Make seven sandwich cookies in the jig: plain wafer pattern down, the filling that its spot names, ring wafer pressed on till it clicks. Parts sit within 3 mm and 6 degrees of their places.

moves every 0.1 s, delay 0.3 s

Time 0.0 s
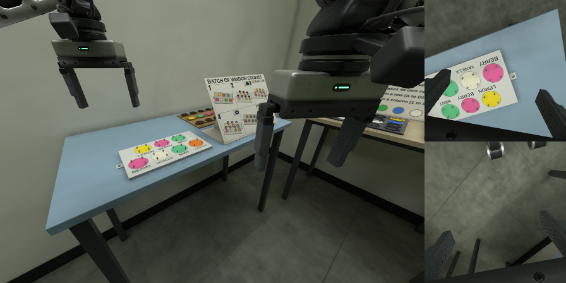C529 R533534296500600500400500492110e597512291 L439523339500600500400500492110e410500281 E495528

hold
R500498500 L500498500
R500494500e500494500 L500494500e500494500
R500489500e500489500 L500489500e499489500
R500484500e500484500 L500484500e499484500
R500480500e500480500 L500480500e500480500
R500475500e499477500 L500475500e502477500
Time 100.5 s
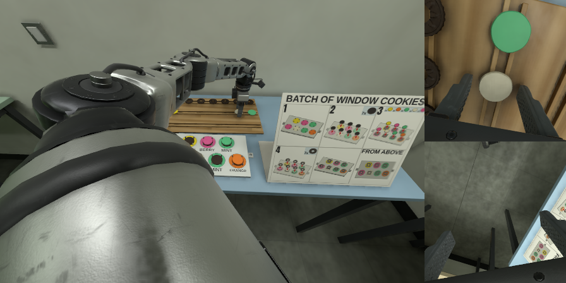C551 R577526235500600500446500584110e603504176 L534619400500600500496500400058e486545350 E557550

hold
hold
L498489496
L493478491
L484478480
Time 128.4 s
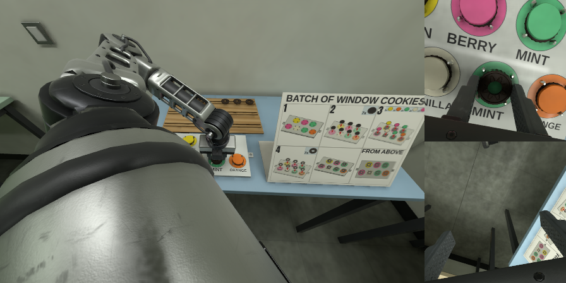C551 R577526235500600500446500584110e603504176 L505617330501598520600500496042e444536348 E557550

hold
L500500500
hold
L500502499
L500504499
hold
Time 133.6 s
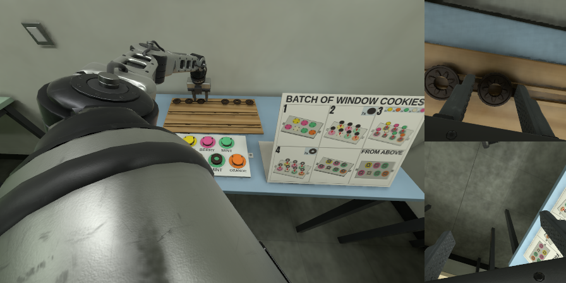C551 R577527235500600500446500584110e603504176 L486619425502598519600500491052e459541351 E557550

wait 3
L500492497
L500483492500502500500
L500480482500508500500
L500483471500514500500
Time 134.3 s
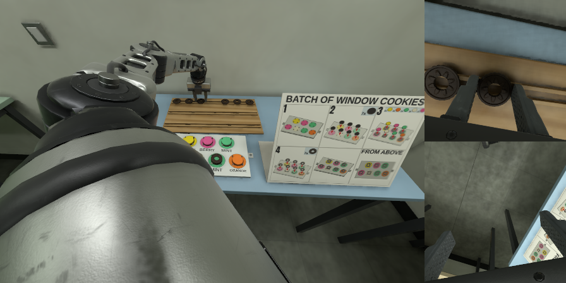C551 R577527235500600500446500584110e603504176 L486619425502598519600500491043e459541351 E557550

L500488464500517500500
L501494459499519500500
L502498457499519500500
L501500457499518500500
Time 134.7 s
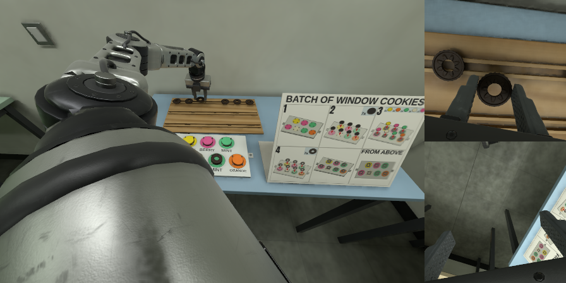C551 R577527235500600500446500584110e603504176 L486612417504598519598500480043e447534349 E557550

L500501457499518500500
L500501458499519500500
L501501458499519500500
L501500458499518500500e483493487
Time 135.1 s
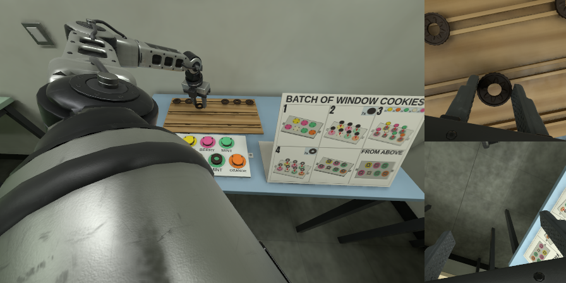C551 R577527235500600500446500584110e603504176 L486610399509598518589500454043e434528343 E557550

L500500457500518500500
L501500458500518499500
L500501457499518500500
L501500458499518500500
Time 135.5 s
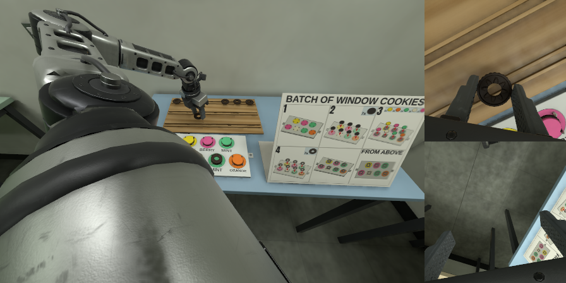C551 R577527235500600500446500584110e603504176 L486610380513598514572500431043e425524337 E557550

L500500458499518500500
L500500458500518500500
L500501457500518500500
L500501457499518500500e495495493
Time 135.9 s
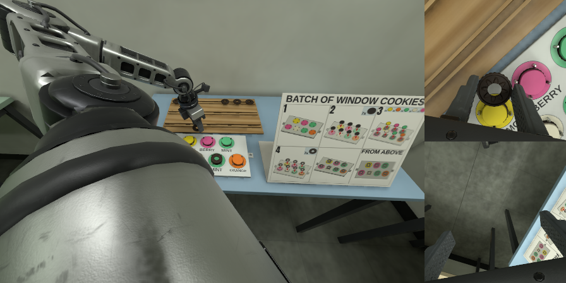C551 R577526235500600500446500584110e603504176 L486610362516598510551500414043e420519332 E557550

L500503460499518500500e496498495
L501505465500518500500
L500508474500518500500
L500509483499516500500
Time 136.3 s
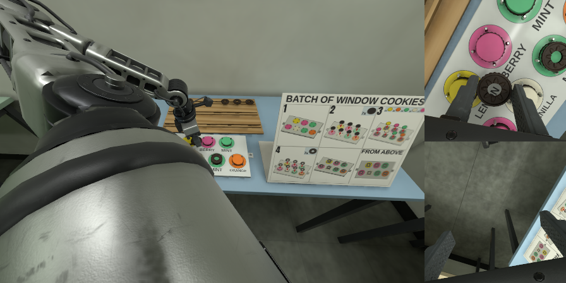C551 R577526235500600500446500584110e603504176 L486610343518598505525500403043e417516328 E557550

L500507491499510500500
hold
hold
hold
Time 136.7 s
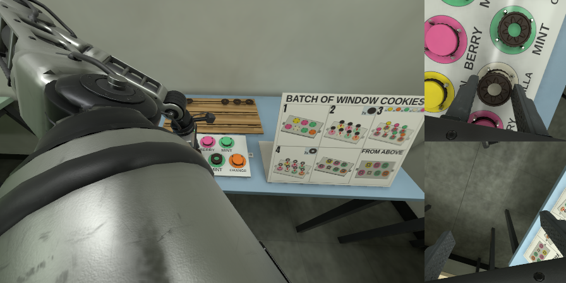C551 R577526235500600500446500584110e603504176 L486613331519598500499500400043e418516329 E557550

L499504500
L499508500
L500508500
L500506500
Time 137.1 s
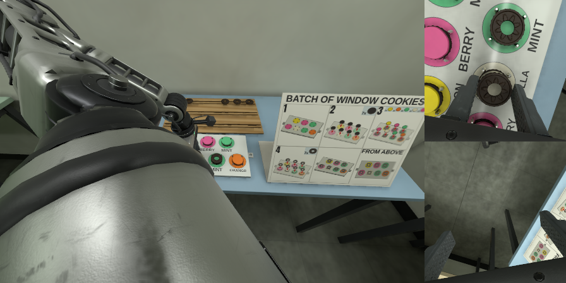C551 R577526235500600500446500584110e603504176 L486614330519598499496500400043e418516329 E557550

L500505500
L500504500
L500504500
L500504500
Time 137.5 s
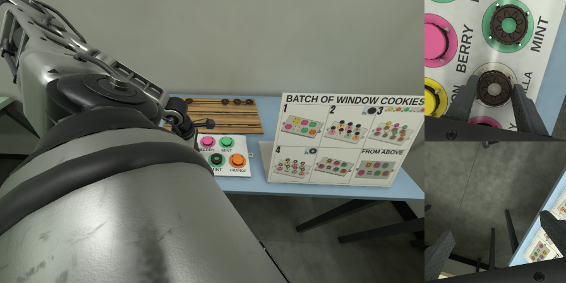C551 R577526235500600500446500584110e603504176 L486617330519598499496500400043e419517331 E557550

hold
hold
L500500501
L500496501
hold
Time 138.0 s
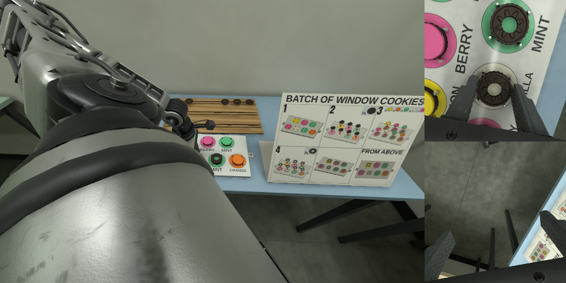C551 R577526235500600500446500584110e603504177 L486618330519598499496500400043e420518331 E557550

hold
hold
hold
L500502500
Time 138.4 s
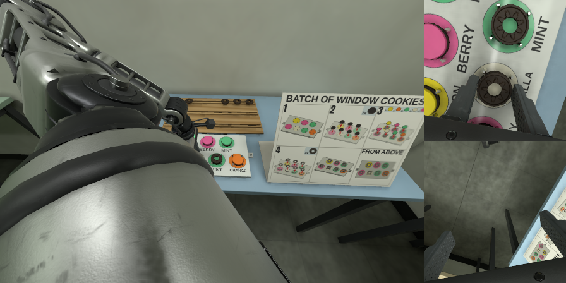C551 R577526235500600500446500584110e603504176 L486617330519598499496500400043e420517331 E557550

L500503500
L500503500
hold
hold
L500501500500500500515
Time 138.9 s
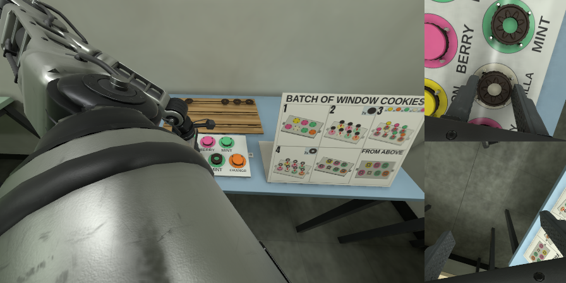C551 R577526235500600500446500584110e603504176 L486618330519598499496500400043e420518331 E557550

hold
hold
hold
hold
hold
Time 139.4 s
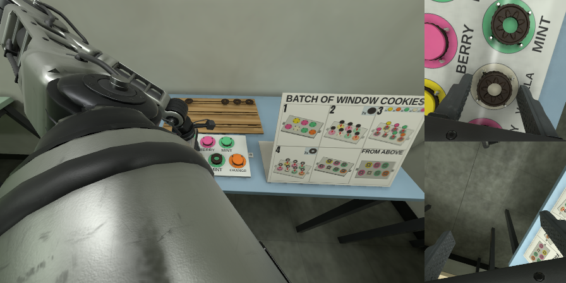C551 R577526235500600500446500584110e603504176 L486618330519598499496500400058e420518331 E557550

L499491503500500500494
L498483508500499500500
L497482519500492500500
L496486531500485500500
L494491539500482500500e495502494
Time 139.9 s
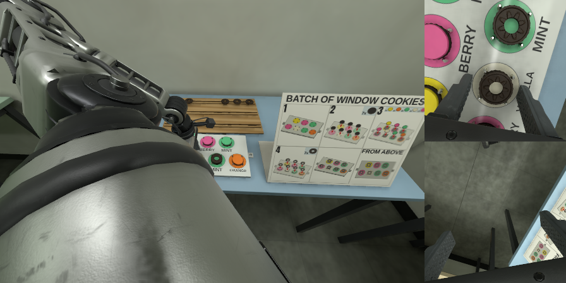C551 R577526235500600500446500584110e603504176 L486615331519598499496500400052e419517330 E557550

L493495541500481500500
L492498542500481500500
L492500542500482500500
L493500542501482500500
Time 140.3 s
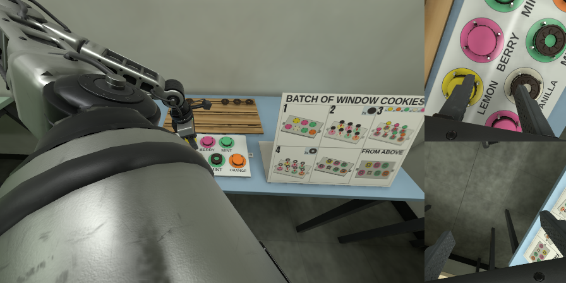C551 R577526235500600500446500584110e603504176 L484610345519598503518500402052e416515327 E557550

L493500542501481500500
L492500542500481500500
L492500543500482500500
L492500543500482501500
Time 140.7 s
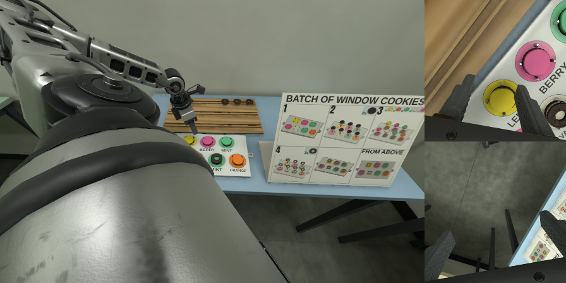C551 R577526235500600500446500584110e603504176 L481610364517598508545500411052e418517328 E557550

L493500542501482501500
L493500541501481500500
L492500541500481500500
L492500542500482500500
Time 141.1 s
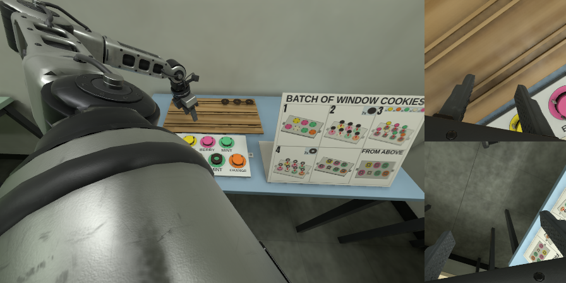C551 R577526235500600500446500584110e603504176 L477610383514598512568499427052e422520333 E557550

L492500542501482500500
L492500542501481500500
L492501541501481501500
L493502539501482501500
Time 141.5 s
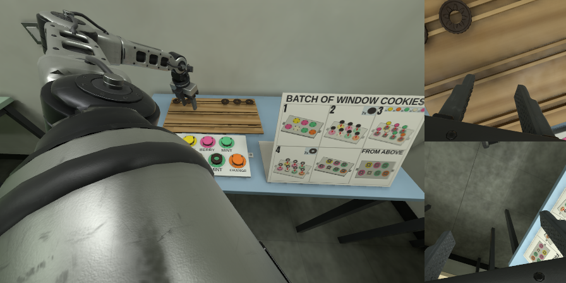C551 R577526235500600500446500584110e603504176 L474610401510598516586499449052e428524339 E557550

L493504536501482500500
L494506527500481500500
L496507517500483501500
L498505509501490501500
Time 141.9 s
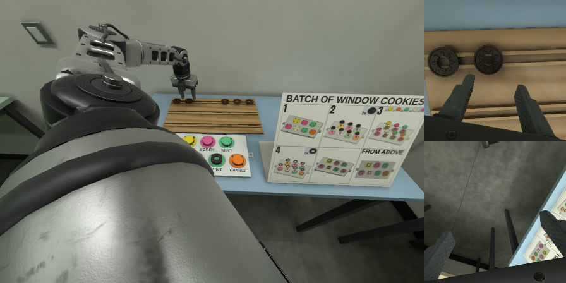C551 R577526235500600500446500584110e603504176 L470610418505598518597500475052e439531345 E557550

hold
hold
hold
L500507500500499500500
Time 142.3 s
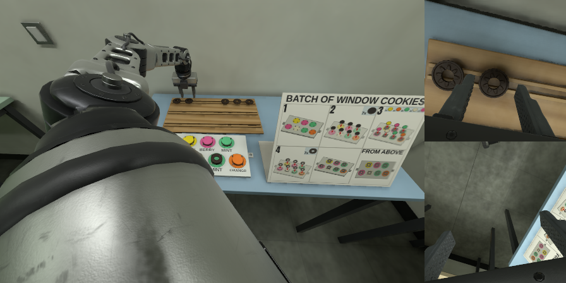C551 R577526235500600500446500584110e603504176 L469613425501598519600500495052e448536349 E557550

L500513500500498500500e506503501
L500513500e506502501
L501509500500499500500
L500506500
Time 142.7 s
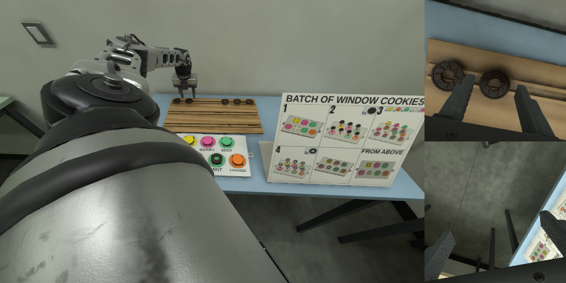C551 R577526235500600500446500584110e603504176 L469615425501598519600500496052e449537349 E557550

L500504500
L500502500
hold
hold
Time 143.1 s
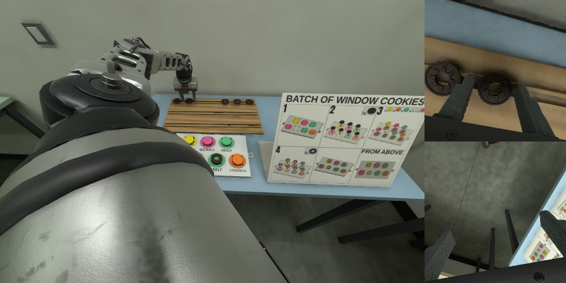C551 R577526235500600500446500584110e603504176 L469619425500598519600500498052e451538350 E557550

L500500500500500500486
hold
hold
hold
L500500500500500500495
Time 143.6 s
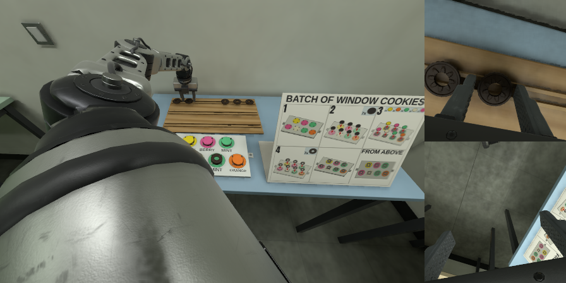C551 R577526235500600500446500584110e603504176 L469619425500598519600500498043e451538350 E557550

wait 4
L503489495
L507478488
L513478476
L520484465
L525492458
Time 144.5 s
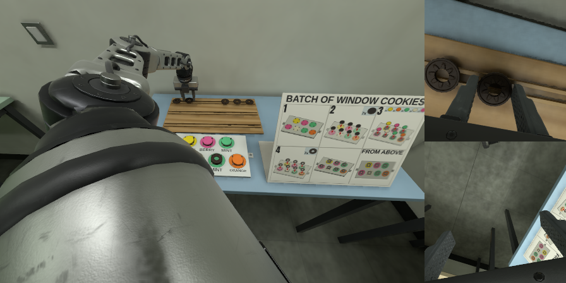C551 R577526235500600500446500584110e603504176 L470616423500598519600500498043e449537349 E557550

L527497455
L527500454
L527501454
L527501454
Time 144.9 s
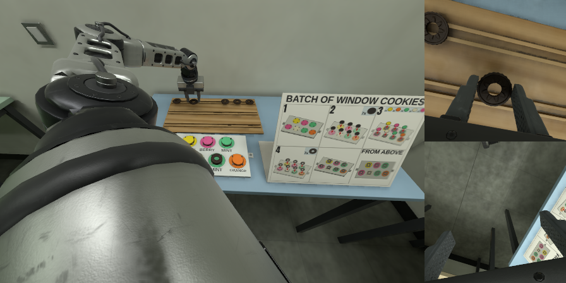C551 R577526235500600500446500584110e603504176 L479610408500598520600500498043e438530345 E557550

L527500455499501500500
L527500455
L527501454
L527501454
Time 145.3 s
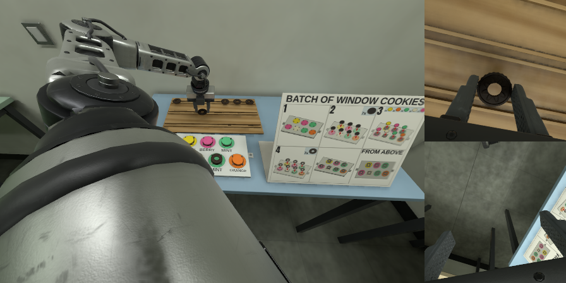C551 R577526235500600500446500584110e603504176 L491610388500598519600500498043e434528343 E557550

L527500454
L527500455
L527500455500501500500
L527501455e526511511
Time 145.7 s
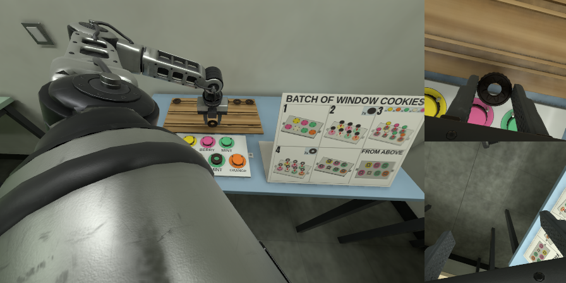C551 R577526235500600500446500584110e603504176 L503610367500598519600500497043e436529344 E557550

L527501455e531512511
L527501456e536514510
L525504457e538517508
L520508466e531514506
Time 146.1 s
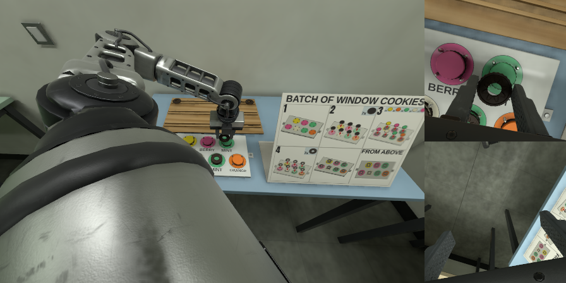C551 R577526235500600500446500584110e603504176 L515610347501598519600500496043e445534348 E557550

L513511477
L507507489
hold
hold
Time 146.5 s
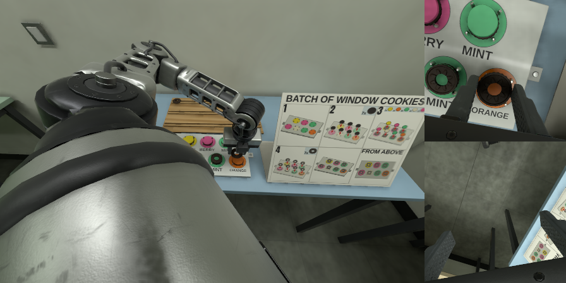C551 R577526235500600500446500584110e603504176 L524612331501598519600500496043e460540352 E557550

hold
hold
L499505500
L498509500
L499509501
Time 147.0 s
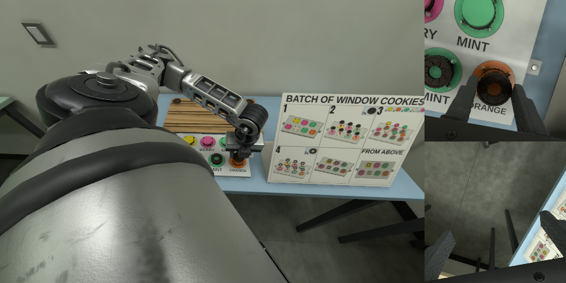C551 R577526235500600500446500584110e603504176 L525613329501598519600500496043e463542352 E557550

L500506501
L500505500
L500504500
L500503500
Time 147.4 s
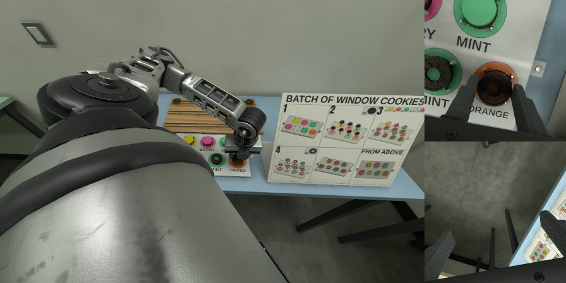C551 R577526235500600500446500584110e603504176 L525616329500598519600500496043e463543351 E557550

L500504500
hold
hold
L500500500
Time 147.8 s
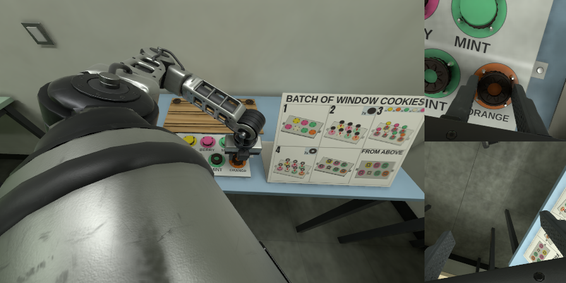C551 R577526235500600500446500584110e603504176 L525618330501598519600500496043e463544352 E557550

L500497500
L500496500
hold
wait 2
L500502500
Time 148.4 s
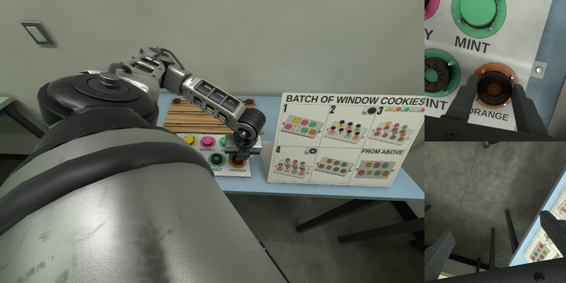C551 R577526235500600500446500584110e603504176 L525617329501598519600500496043e463543351 E557550

L500504500
hold
L500501500
hold
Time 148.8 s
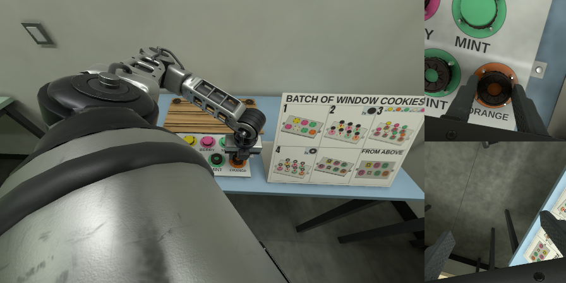C551 R577526235500600500446500584110e603504176 L525617329501598519600500496043e463543351 E557550

hold
L500501500500501500515
hold
L500501500500500500500
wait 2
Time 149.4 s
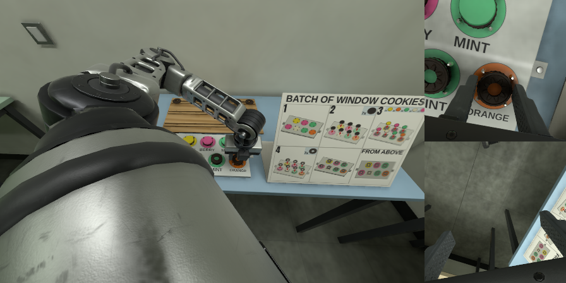C551 R577526235500600500446500584110e603504176 L525618329501598519600500495058e463544351 E557550

hold
L497489504
L492480511
L482481523
L474487534
L470493539
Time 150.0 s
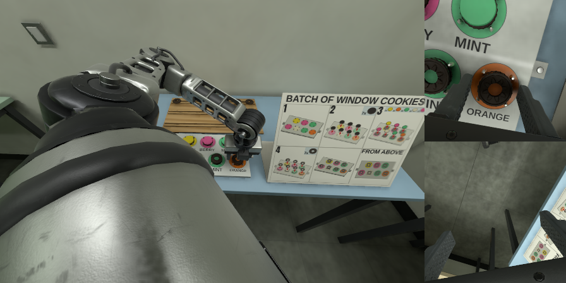C551 R577526235500600500446500584110e603504176 L524616330501598519600500495058e462543351 E557550

L469497541
L469500541
L469500541
L469500541
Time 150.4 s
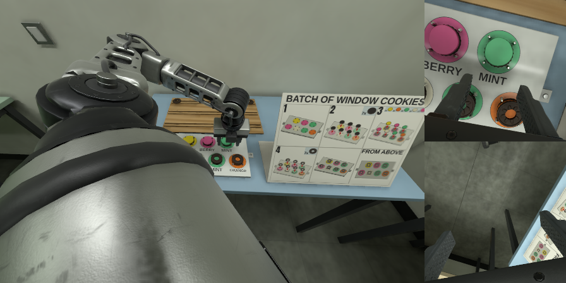C551 R577526235500600500446500584110e603504176 L514610343501598519600500495058e447535349 E557550

L469500541
L469500541
L469500541
L469500541
